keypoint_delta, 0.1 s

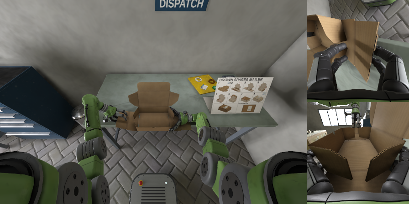R 111 696 411, -100 7 2, 2 0 100, 126, tips 18 -98 129, 18 98 132, -18 96 134, -18 -97 133. L -235 680 402, 58 81 0, -81 58 -1, 55, tips 18 36 146, 18 -35 146, -18 -36 147, -18 35 146. Base. Head 0 50. Camera 735, 0 77 64, 100 0 0

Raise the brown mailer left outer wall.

R501500499499500501499500501t500500500i500498501m500500500r500502502 L519482495484507502496509502t500500500i500500500m500500499r500500500
